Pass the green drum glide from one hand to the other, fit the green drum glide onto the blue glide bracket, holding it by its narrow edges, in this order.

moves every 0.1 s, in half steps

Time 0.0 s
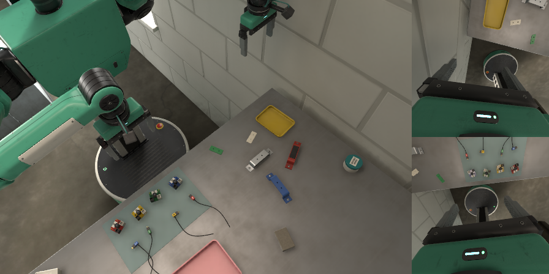C559 R432666342500600500426500433110e354628296 L523671432501600500426500432110e443571415

R498498501500500500460 L498498501500500500460
R509508508500498500460 L499490493497504500460
R527522516500496500460 L500478482494512502460
R548540525500492500460 L501466467490520503460
R564554532500490500474 L504458455485526505500
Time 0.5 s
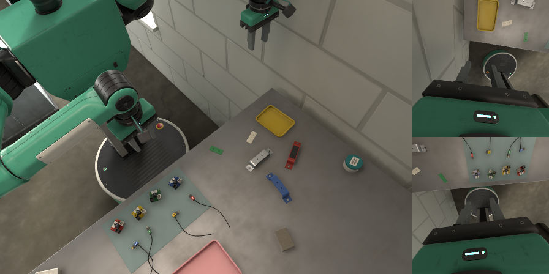C559 R440672345500600500429500430038e360631298 L523666427499600495420496440045e442569417

R571560537500490500500 L504450449484530506500
R572562538500488500500 L503448448484532506500e509478535
R571562537499488498500 L502448451484530506500e512482532
R568564537500488497500 L500448450484530506500e508496509
R567564535500490497500 L501448449484530506500e510506497
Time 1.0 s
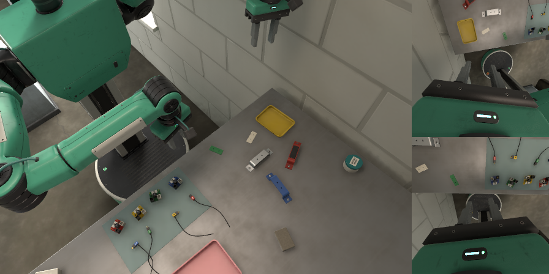C559 R459689355500600500437500423038e379639305 L524653413490598482407485467045e442565424

R567566532500490497500 L500450448484530506500e511510488
R567568532500488500500 L500448448483530504500e515508493
R565568533500488500500 L501448449483530504500e518506500
R563570533500488497500 L500448450484530506500e522512495
R561572532500488497500 L500448450484530506500e525514489
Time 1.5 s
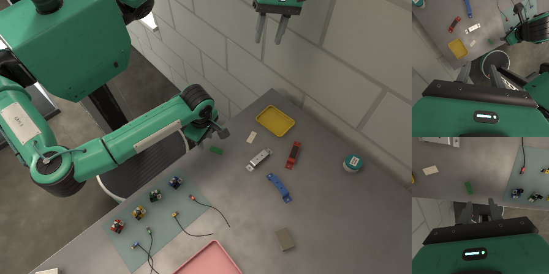C559 R478708363499600500445500416038e395649317 L525639399479594473403477497045e445566423

R557576530500488497500 L499454453485526505500e523518483
R555580527499488498500 L499462464488520505500e521516487
R542572522499490498500 L497476479493512504500
R525556513500494497500 L498488491
R509538508500496497500
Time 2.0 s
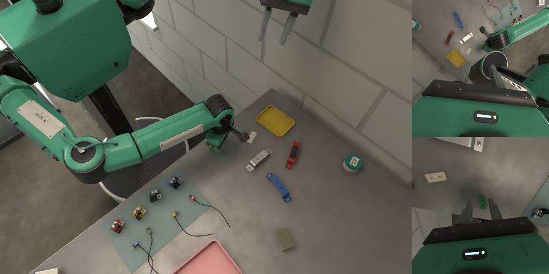C559 R489727368500600500452500412038e406660329 L526633392472591469404475511045e448569421

R501520502
R499508498
R499502498500500500500
hold
hold
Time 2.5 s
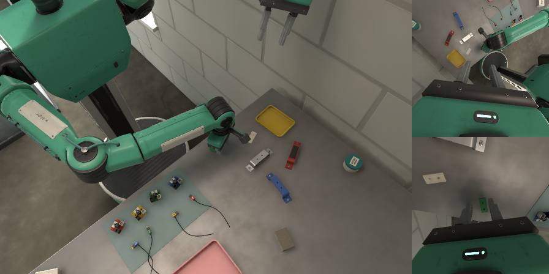C559 R490729368500600500453500412038e406661330 L525633392472591469404475511045e448569421

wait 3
L496496501
R494496500 L493496501
R494494500
hold
hold
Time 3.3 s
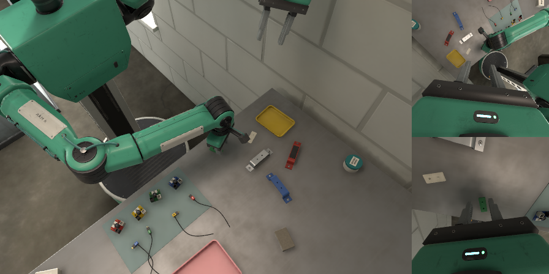C559 R489728368500600500453500412038e406661329 L525633392473591469404475511045e448568421

hold
R493514498
R492530497
R493532495 L494496500
R496522498
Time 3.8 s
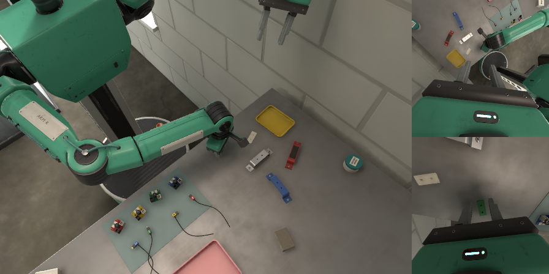C559 R488734367500600500453500412038e405664329 L525633392473591469404475511045e448568421

R497516500
R497512500
R497506500
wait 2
R497500500
hold
R498500501
hold
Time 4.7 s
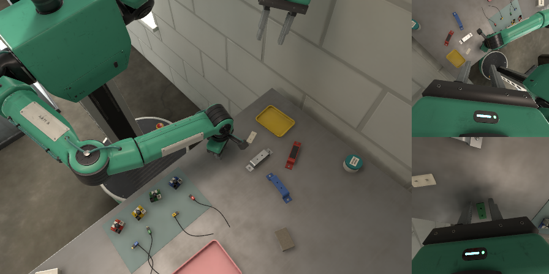C559 R488737367500600500453500412038e405665330 L525632392473591469404475511045e447568421

hold
R497500500502500499462
hold
hold
hold
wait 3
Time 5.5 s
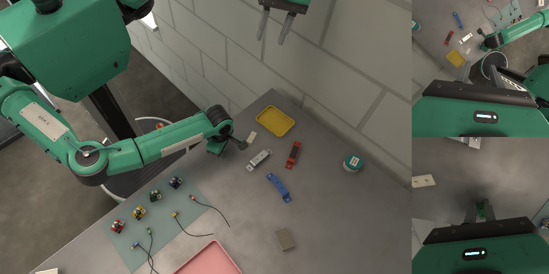C559 R488737367500600500453500412019e405665329 L525632392473591469404475511045e448568421

hold
R498488504 L496498495499504498500
R498474504 L497496490497506500500
R503464500502498487500 L495494485496506501500
R506460498505496475500 L494494481496508501500
R507456496507496468500 L495494478496508501500
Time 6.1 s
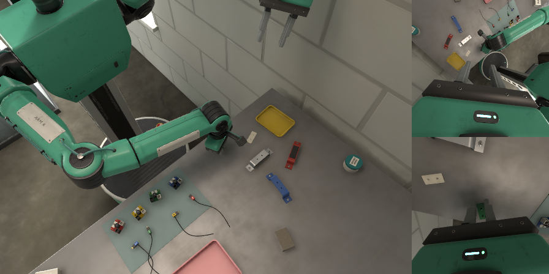C559 R489730367509600502455506411019e402663325 L525632389471590468405475517045e449569421

R510452497508496464500 L493494477496508501500
R512452495509496461500 L493494480496508501500
R513450494507496462500 L494494481496508501500
R513450494507496462500 L494496481496508501500
R515450495507496462500 L493496480496510501500
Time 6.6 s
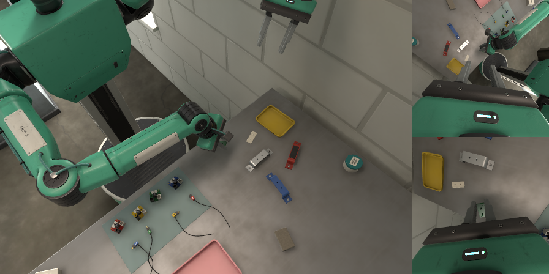C559 R493718366541591509464526410019e391662314 L524631383467589467407474525045e451570420

R513450494509496461500 L493496480496510501500
R512450492509496461500 L493496480496508501500
R512450492507496462500 L493496480496508501500
R513448494507496462500 L493498482496508501500
R515446493509496461500 L493498482496508501500e511518482
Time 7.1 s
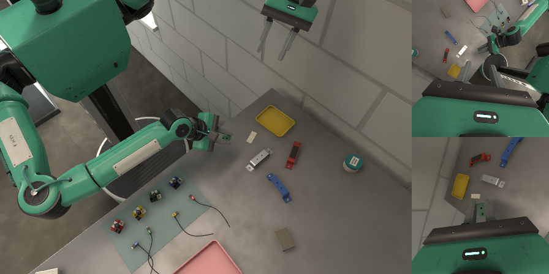C559 R497704364569570517479542412019e380666307 L523631378463587467409474533045e453571419

R512448492509494461500 L494498481496508501500e510520478
R511448491509494461500 L493500480496508501500e513518484
R511448491507496462500 L492500481494508502500
R510446494507496462500 L492500481494508502500
R510446494507496462500 L493498482496508501500
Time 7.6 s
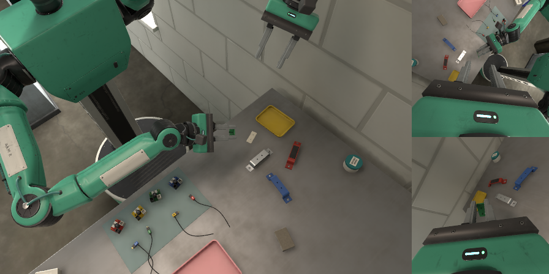C559 R501691362588541525500552414019e371675305 L521631372459585466413474541045e454574417

R509446492509496461500 L491500484496508501500
R508446491509496461500 L490500482496508501500
R508446491509498461500 L492502481496508501500
R508448491507498462500 L492504481496508501500
R506448492507496462500e498558528 L491504484496508501500
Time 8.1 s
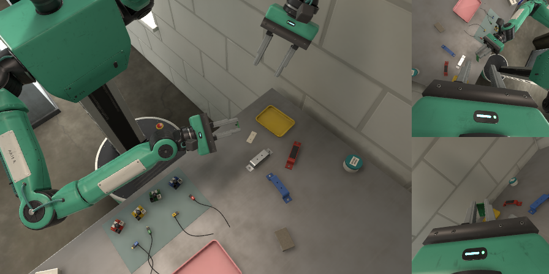C559 R503677359595506530522554419019e366688308 L520632367456583467416475549045e456576415

R506446492507496462500e502554530 L490504485496508501500
R507446489509496461500e508540528 L490504485496510501500
R505444490509496461500 L490506485494510502500
R505446490509496461500 L488506486494508502500
R505448490507496462500 L488508486496508501500e505518485
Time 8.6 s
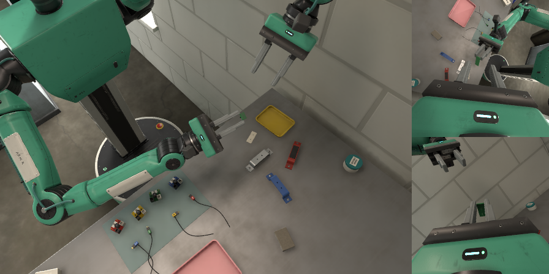C559 R505662356590471533544548424019e368697314 L518634362451581467421476557045e457577414

R502448490507496462500 L487508488496508501500e502522477
R501448489507496462500 L487508488496508501500e503520479
R502446490509496461500 L487510488496508501500
R502446490509496461500 L487512490496508501500
R501448492507496462500 L486512493496508501500
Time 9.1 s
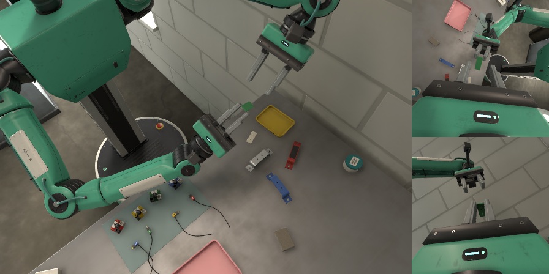C559 R506650354574442534560536429019e376697319 L515636359448579468426477563045e456580410

R499450490508496464500e545484522 L486510493496508501500
R499460490508498469500e541476515 L486508493496508501500
R499470493505498478500 L489506496
R497482497502500487500 L493504498498502501500
R497492500
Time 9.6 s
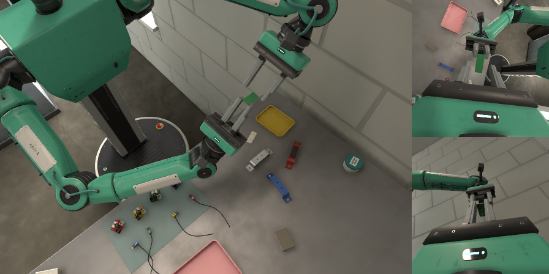C559 R507640351555423532570521432019e385693322 L512639357445578468430478568045e456581409

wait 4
R497498503 L497498503
R498498504
L497498503
hold
hold
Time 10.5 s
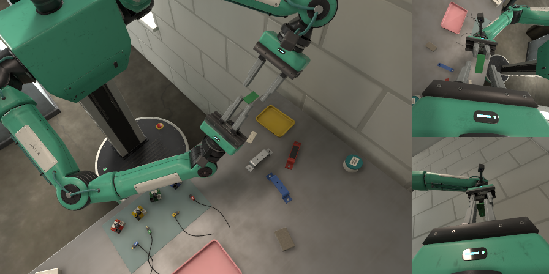C559 R507640351555422531570522432019e385693323 L512639357445577468430478568045e456581409

L494500500506502492488
L492504497514504485500
L488508495518506482500
L489510496518506484500
L492510499515504487500
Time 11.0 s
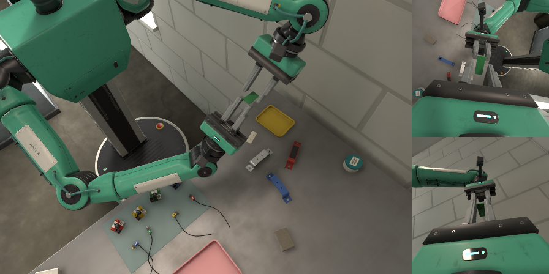C559 R507640351555422531570522432019e385693323 L511641356454586480430478568033e451583405

L496508501511502491500
L497504503506500495500e502506496
L497500503503500497500e508500503
Le510500505
hold
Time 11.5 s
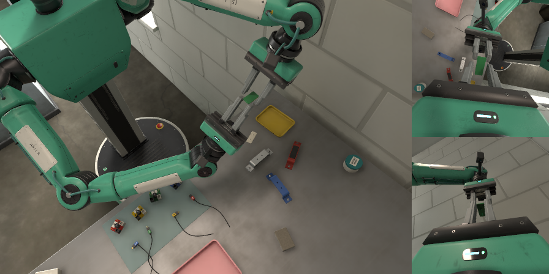C559 R507640351555422532570522432019e385693322 L511643356458589485429478567033e449583404

hold
hold
hold
L497500503499500498495
hold
hold
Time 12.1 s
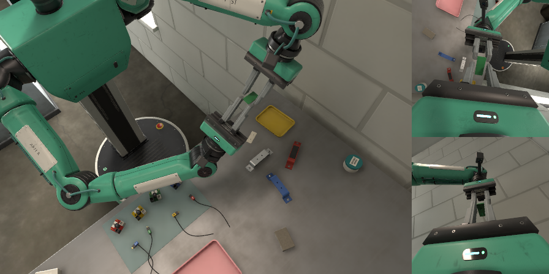C559 R507640351555422531570522432019e385693322 L511643356458589484429479568028e449583404

L498498501
L498498501500500500472
hold
hold
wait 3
L497498503500500500510
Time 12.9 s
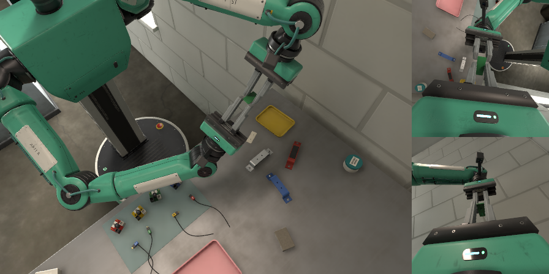C559 R507640351555422531570522432019e385693323 L511643356458589484429479567019e449583404

L497498503500502500507
hold
L498498501500500500500
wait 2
L496500501
hold
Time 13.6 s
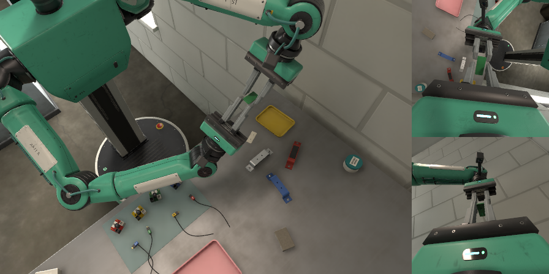C559 R507640351555422531570522432019e385693322 L511643356458589485430479568026e449583404

L497498503500500500474
hold
hold
hold
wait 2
R497498500500500500521
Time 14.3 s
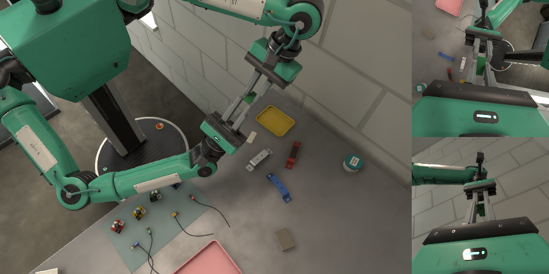C559 R507640351555422532570521432019e385693322 L511643356458589485430478568019e449583404

hold
hold
hold
R490508498 L498496501
R477526491 L501492502
